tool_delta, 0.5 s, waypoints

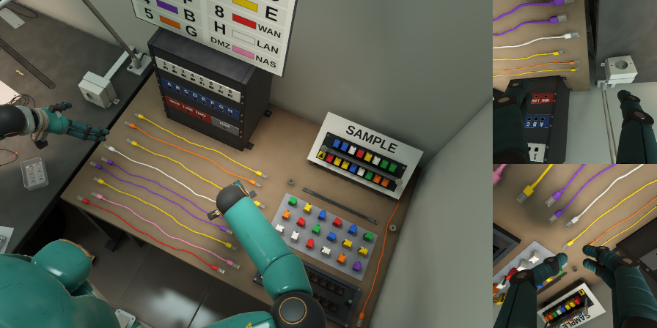R 28 1040 383, 13 93 34, -50 -24 84, 22, tips 0 -20 144, 12 19 145, -12 19 145. L -422 990 604, 40 77 49, -77 -1 64, 126, tips 0 75 145, 12 -74 147, -12 -74 147. Base. Camera 1171, 3 90 43, 100 -3 0

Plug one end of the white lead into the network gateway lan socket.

R510501535522513564509t500495502i500504501m500504501 L501500501500500500500 B500500500
